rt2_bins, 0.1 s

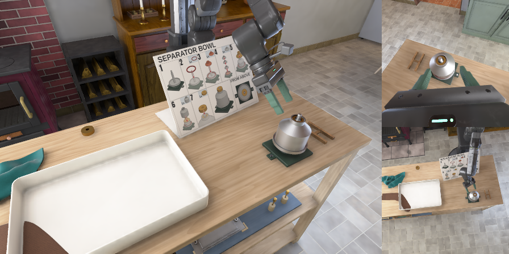R 727 -96 181, 59 29 -75, 44 -90 0, 72. Base. Camera 1106 -614 574, -68 36 -64, 47 88 0

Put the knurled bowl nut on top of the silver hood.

0 121 111 127 124 135 133 88 128 128 128
